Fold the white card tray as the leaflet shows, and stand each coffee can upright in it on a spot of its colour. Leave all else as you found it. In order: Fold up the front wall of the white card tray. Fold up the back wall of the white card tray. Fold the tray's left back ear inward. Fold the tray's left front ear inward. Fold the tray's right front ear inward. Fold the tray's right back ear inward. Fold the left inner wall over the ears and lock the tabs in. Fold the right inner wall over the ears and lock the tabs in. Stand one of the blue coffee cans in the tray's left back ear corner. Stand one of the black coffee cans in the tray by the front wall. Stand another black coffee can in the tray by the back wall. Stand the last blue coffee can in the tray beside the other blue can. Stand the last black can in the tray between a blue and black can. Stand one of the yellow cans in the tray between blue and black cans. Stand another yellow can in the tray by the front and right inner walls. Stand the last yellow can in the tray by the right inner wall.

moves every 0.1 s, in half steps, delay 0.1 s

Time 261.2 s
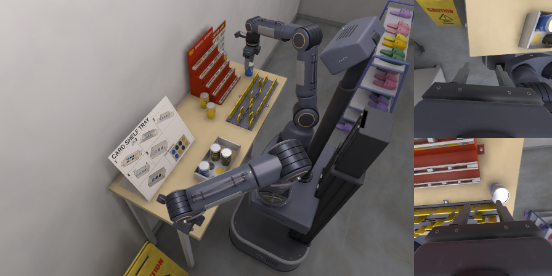C551 R564729567499600500550501587059e602651501 L491724344514597522553474580060e556648353

R515498536
R506498511
R502498499
hold
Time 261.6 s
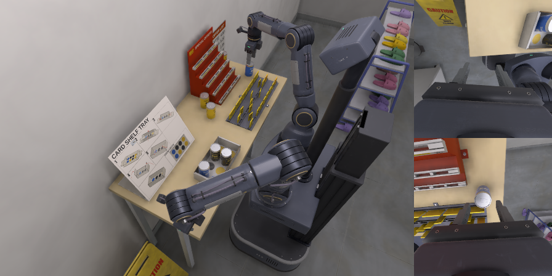C551 R566729572500600500550501586059e599653504 L491724344514597522553474580060e556648353

hold
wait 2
R500500497
hold
hold
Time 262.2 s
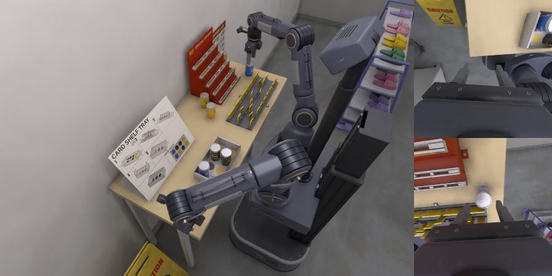C551 R566729572500600500550500586059e599653503 L491724344514597522553474580060e556648353

hold
R502522499
R501544502
R500552503
R501546502
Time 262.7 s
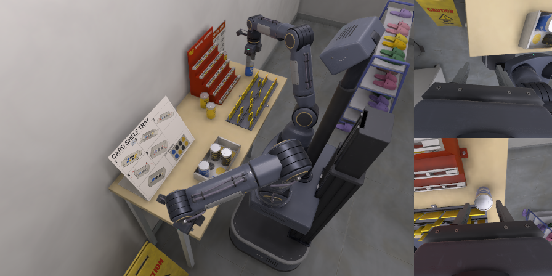C551 R565737572500600500550500586059e598654505 L491724344514597522553474580060e556648353

R500528500
hold
hold
R502498499500500500460
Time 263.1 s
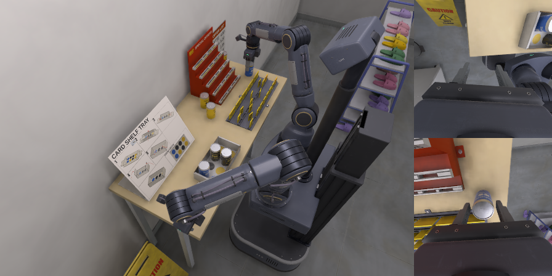C551 R565741572500600500550500586059e597655506 L491724344514597522553474580060e556648353

R502498499500500500460
R503498500500500500460
R503498500500500500460
R502500499500500500490
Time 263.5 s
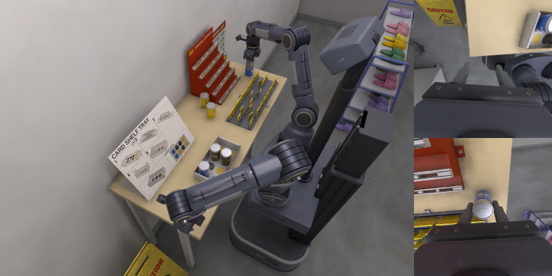C551 R565741572500600500550500586045e597655506 L491724344514597522553474580060e556648353

R502500499500500500490
R502494499500500500490
R502468499
R500436500
R502412499
R500404497
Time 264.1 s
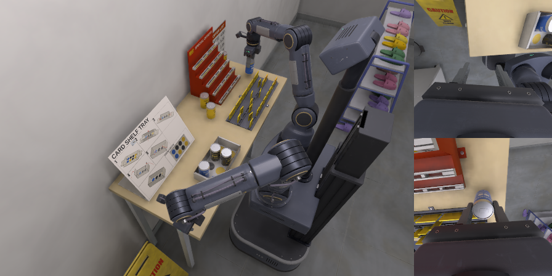C551 R565729572500600500550500586045e599653504 L491724344514597522553474580060e556648353

R501398492e509490483
R498404478
R497434447
R494460416500498500500
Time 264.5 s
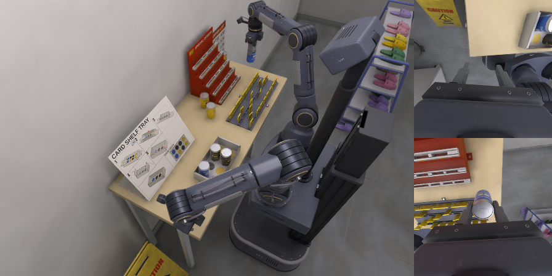C551 R565710566500600500550500586045e604650499 L491724344514597522553474580060e556648353

R490482399
R489494395500498500500
R488500390
R490498389498498501500
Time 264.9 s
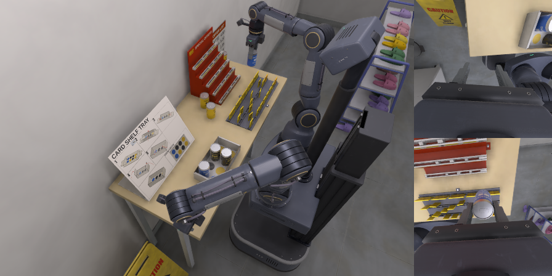C551 R562708544500600501549499587045e621647492 L491724344514597522553474580060e556648353

R490498389
R490498389499498498500
R491498393499496498500
R488498393
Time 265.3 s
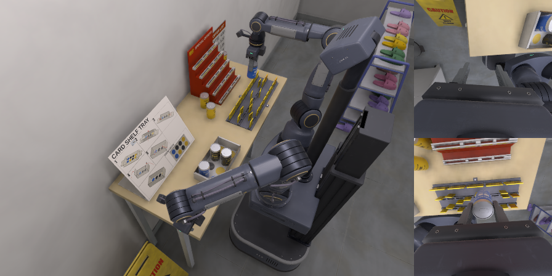C551 R560708523500600501548499588045e633648492 L491724344514597522553474580060e556648353

R489498395498498501500
R488498390
R488500393498498501500
R486500390
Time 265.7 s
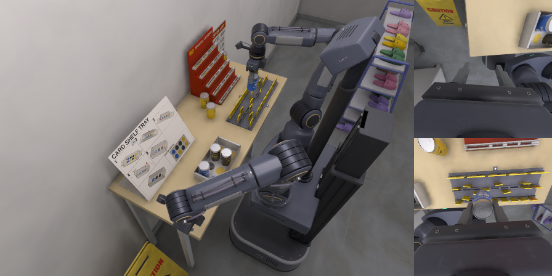C551 R557708497500600501546500589045e635649493 L491724344514597522553474580060e556648353

R481500391499498498500
R476502394499496498500
R469504398
R460504397498498501500
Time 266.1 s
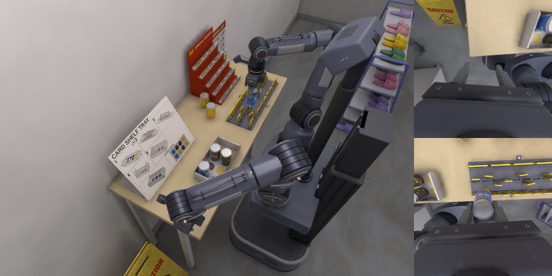C551 R553709476500600501544499590045e628647491 L491724344514597522553474580060e556648353

R456506400498498501500
R453508403e435486455
R451508407498498501500
R446508408
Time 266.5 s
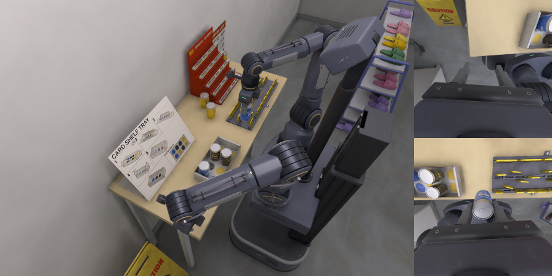C551 R543711455500600500543500590045e613644481 L491724344514597522553474580060e556648353

R446510410498498501500
R446510410500496500500
R446510408
R447510409498498501500
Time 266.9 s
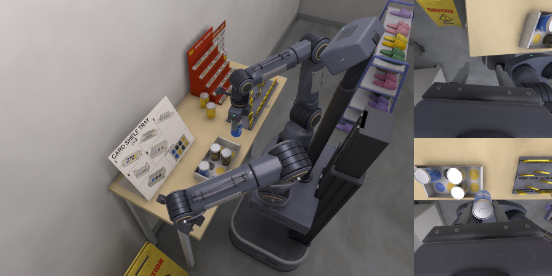C551 R531713434501600501541499591045e597645468 L491724344514597522553474580060e556648353

R446508408
R446508410498498501500
R446510410
R450508412500498503500
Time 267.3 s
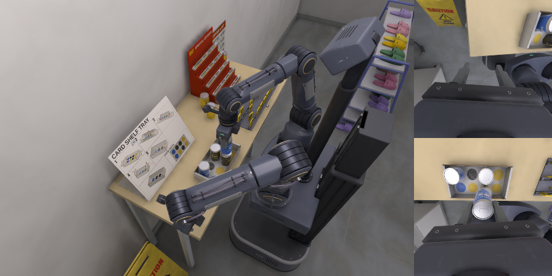C551 R517716412501600500540500592045e583651454 L491724344514597522553474580060e556648352

R457506422
R466506440500498500500
R482502471
hold
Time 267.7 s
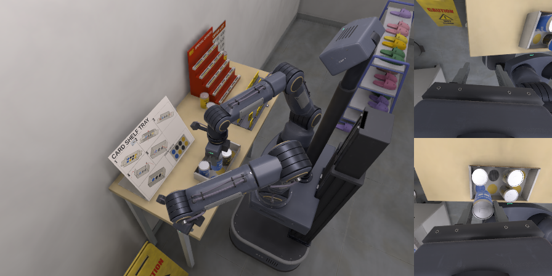C551 R509718398501600501539499592045e573658443 L491724344514597522553474580060e556648352

hold
hold
R503498500
hold
hold
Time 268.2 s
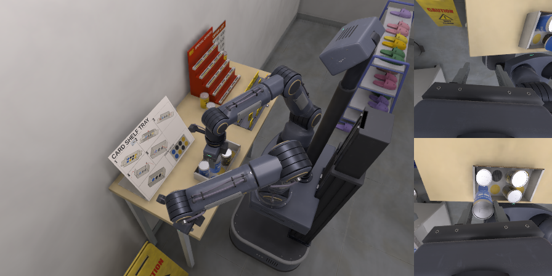C551 R509717399500600500539500592045e573658443 L491724344514597522553474580060e556648352

hold
R502498503
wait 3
R503524500
R504552499
R504570502
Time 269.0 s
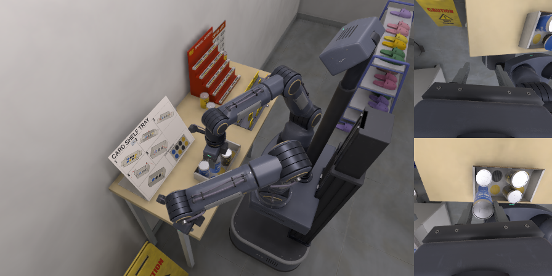C551 R509721399500600500539500592045e573658443 L491724344514597522553474580060e556648353

R504572502
R503562500
R503546500
R503532500
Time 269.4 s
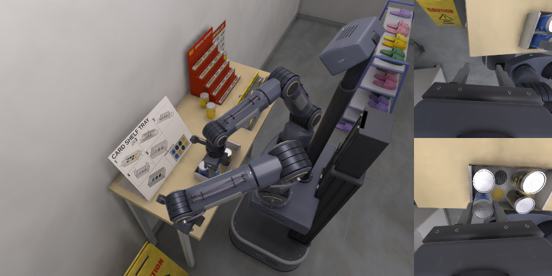C551 R510737398500600500539500592045e572659443 L491724344514597522553474580060e556648353

R503520500498500501510
R503508500498500501508
hold
hold
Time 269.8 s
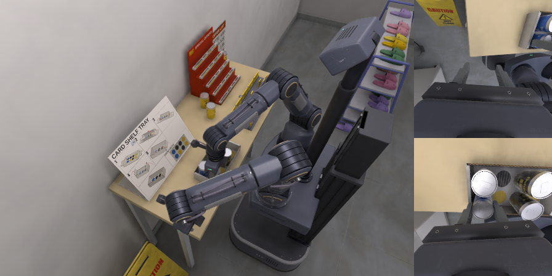C551 R510740399500600500539500592045e571660443 L491724344514597522553474580060e556648353

hold
hold
R501494502
R501468502
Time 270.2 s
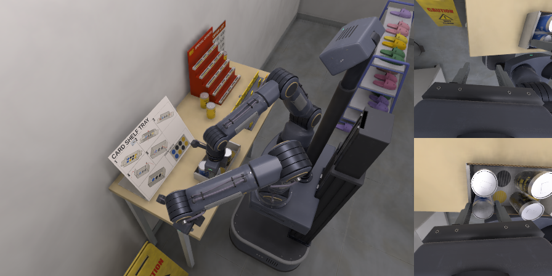C551 R510740398500600500539500592053e571660443 L491724344514597522553474580060e556648353

R501444507501500502507
R491452535502496506500
R480470566502492509500
R472486588501492512500
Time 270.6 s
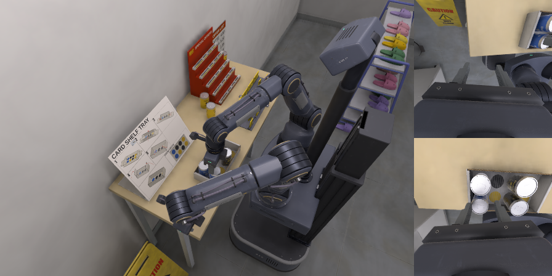C551 R507731406496600500536501593057e574657448 L491724344514597522553474580060e556648353

R466494597503490513500
R466498597504490515500
R467498598504490515500
R467498601504490515500
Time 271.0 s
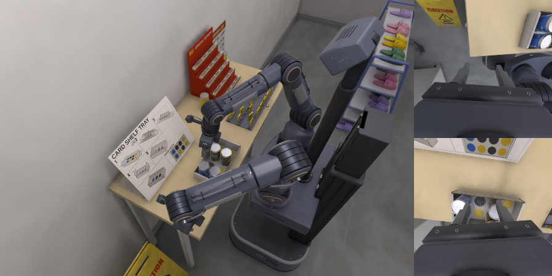C551 R498730430484599502528502596060e576653459 L491724344514597522553474580060e556648353

R466498600504490515500
R466498597504490515500
R466496600504488515500
R467498598504488515500
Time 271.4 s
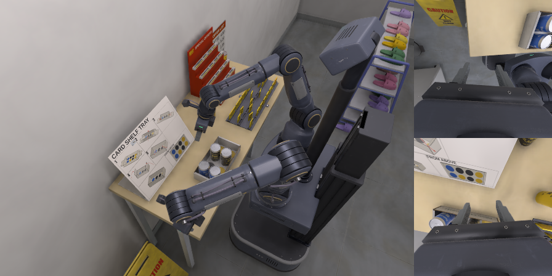C551 R491730449475597503520503598060e578652469 L491724344514597522553474580060e556648353

R467498598504490515500
R466498600503490513500
R465496598504490515500
R459496595502490516500
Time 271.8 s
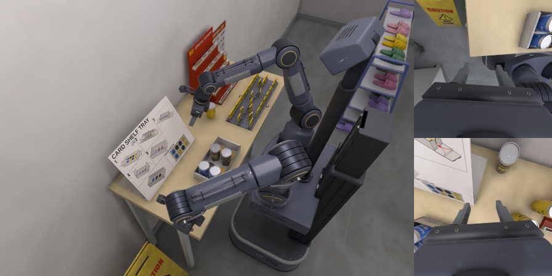C551 R483730470465594502512502599060e579653479 L491724344514597522553474580060e556648353

R450496586502490516500
R431496564504490515500
R413496542505488516500
R418498521503490513500
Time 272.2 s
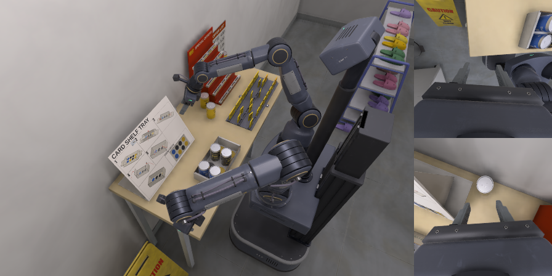C551 R468729484454589501503501600060e571658486 L491724344514597522553474580060e556648353

R436498512501494512500
R464496503
hold
hold
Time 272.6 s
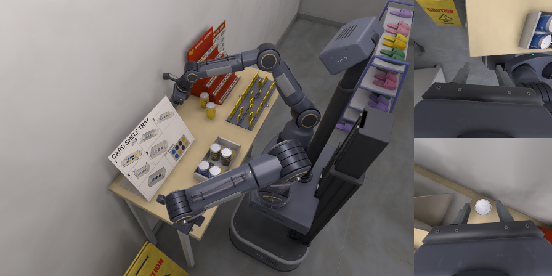C551 R459729486450587500501500600060e565663486 L491724344514597522553474580060e556648353

hold
R503522500
R503546500
R503552500
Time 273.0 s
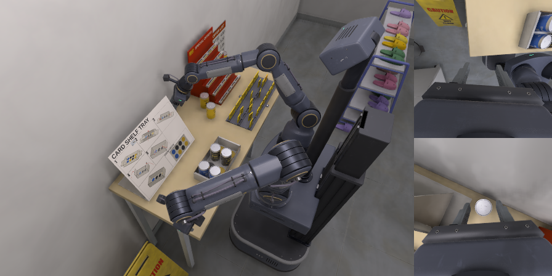C551 R459734486450587500501500600060e564663486 L491724344514597522553474580060e556648353

R503546500
R503528500
hold
R503498500
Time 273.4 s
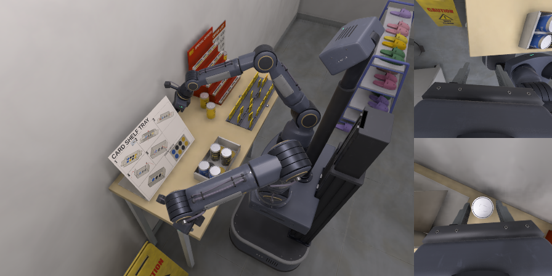C551 R459741486450587500501500600060e563665487 L491724344514597522553474580060e556648353

R503498500500500500460
R503498500500500500460
R503498500500500500460
R503498500500500500460
R503498500500500500490
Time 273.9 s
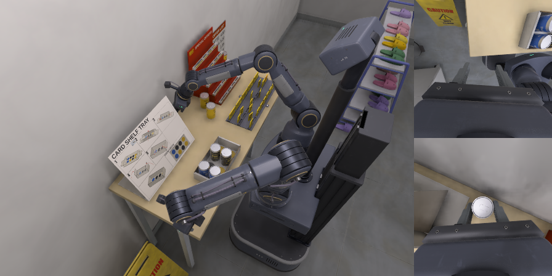C551 R459741486450587501501500600045e563665486 L491724344514597522553474580060e556648353

R503498500500500500490
R503494500500500500490
R503468500
R506438498500498500500
R531428481500492500500
R559434465498486501500
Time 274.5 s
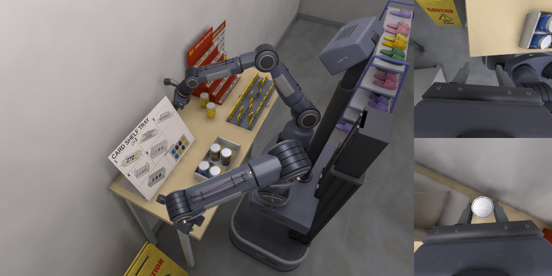C551 R461731484451587499498500600045e567661486 L491724344514597522553474580060e556648352

R579446454500480503500
R586458448500478500500
R583466438502478499500
R579470429500476500500
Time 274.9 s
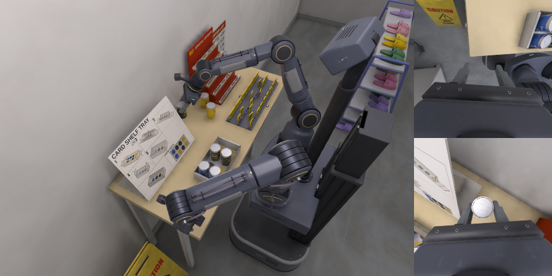C551 R476722475450586493485500599045e583652487 L491724344514597522553474580060e556648353

R570476418500476500500
R562482407499476498500
R550490401499476498500
R542494397500474500500
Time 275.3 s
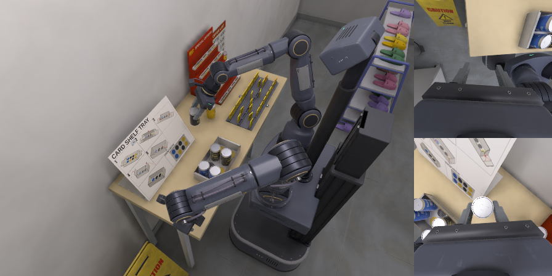C551 R491718453453587483466500594045e592649486 L491724344514597522553474580060e556648353

R536496396500476500500e502494473
R535498395500476500500
R534498397500476500500
R534498397498478501500
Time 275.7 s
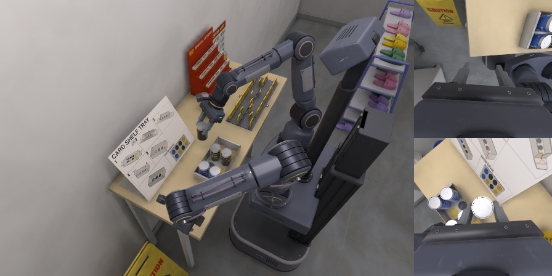C551 R499717430457587475449500586045e592648480 L491724344514597522553474580060e556648353

R531498416498482501500
R526498432500484500500
R515496463
R506496488
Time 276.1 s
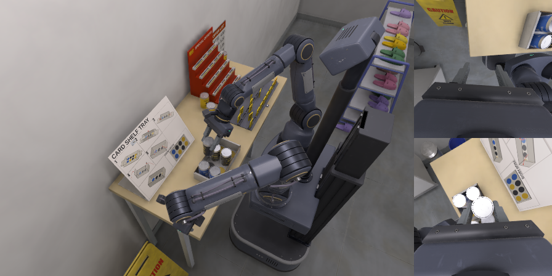C551 R503717416460587471440499580045e590648476 L491724344514597522553474580060e556648353

hold
hold
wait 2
R504526502
R504554502
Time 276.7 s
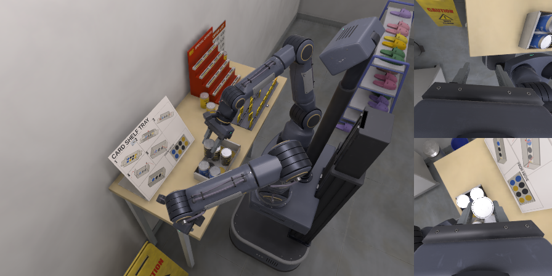C551 R503718415460587470440500580045e589648476 L491724344514597522553474580060e556648353

R502570503
R502570503
R502562503500498500500
R504546502
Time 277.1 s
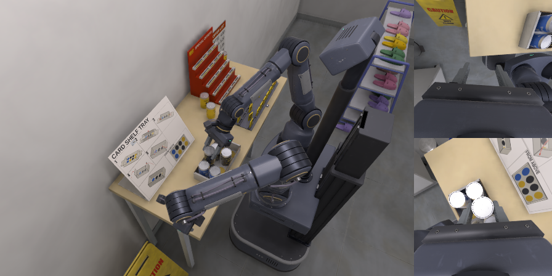C551 R504733416460587470440500580045e584649474 L491724344514597522553474580060e556648353

R504530502
R503520500498500501510
R503510500500500500508
hold
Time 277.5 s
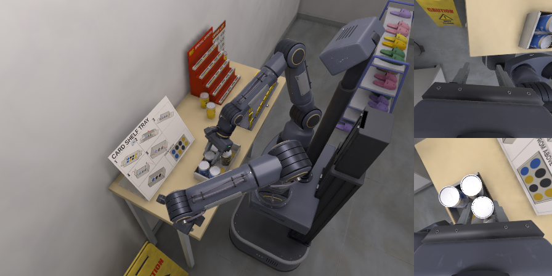C551 R504740416460586469439500579045e582650474 L491724344514597522553474580060e556648353

hold
R503494500
R503470500
R501446504500500500507
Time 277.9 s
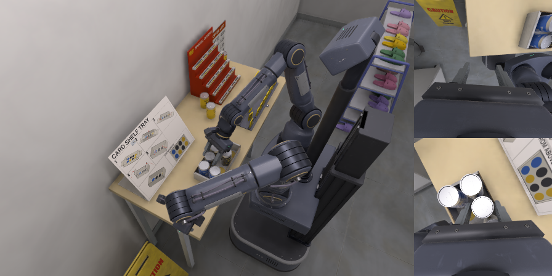C551 R504738416460587470439500579053e583650474 L491724344514597522553474580060e556648353

R502444526502498499500
R502454552506494495500
R498476580508490491500
R496494596511488489500
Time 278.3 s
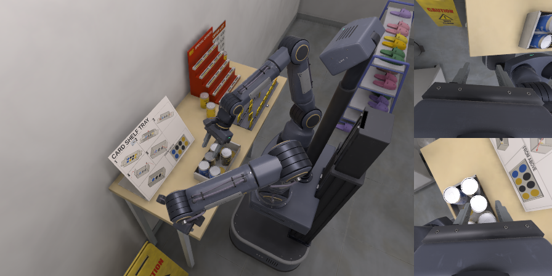C551 R504728423463589471437499578060e587649481 L491724344514597522553474580060e556648353

R498500608514488489500
R500500604513488490500
R501502606513488490500
R500502608513488487500
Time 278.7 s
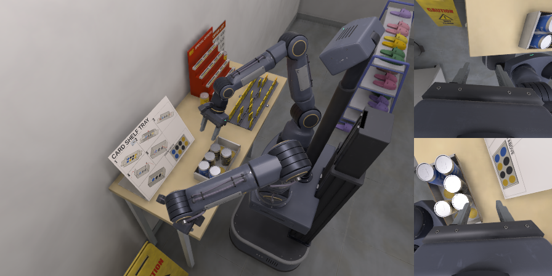C551 R503729449475594478429498570060e588651489 L491724344514597522553474580060e556648353

R499500607513488487500
R498500608514488489500
R498500608514488489500
R498500605514488489500
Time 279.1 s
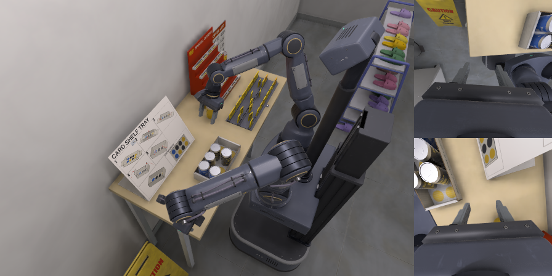C551 R502729469484597484423498564060e586654494 L491724344514597522553474580060e556648353

R499500607514488489500
R498500605513488490500
R500500604513488490500
R500500601513490490500
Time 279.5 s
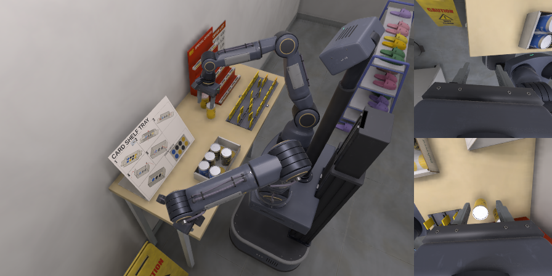C551 R501729492493599492417498556060e582657499 L491724344514597522553474580060e556648353

R499498587511492491500
R499498567509492493500
R501500537
R501500512
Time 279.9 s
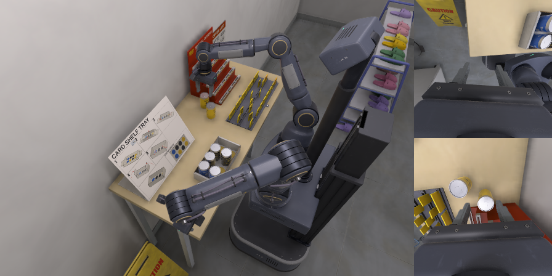C551 R500729510500600499414500550060e578661502 L491724344514597522553474580060e556648353

hold
hold
hold
hold
R503522500
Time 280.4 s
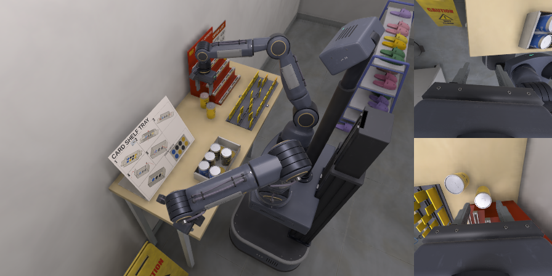C551 R500730510499600500414500551060e578661502 L491724344514597522553474580060e556648353

R502544499
R502552499
R503548498
R502526499
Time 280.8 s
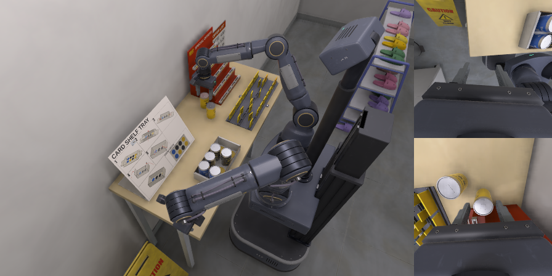C551 R500740510500600500414500551060e577662503 L491724344514597522553474580060e556648353

R502506499
hold
R503498500500500500460
R501498502500500500460
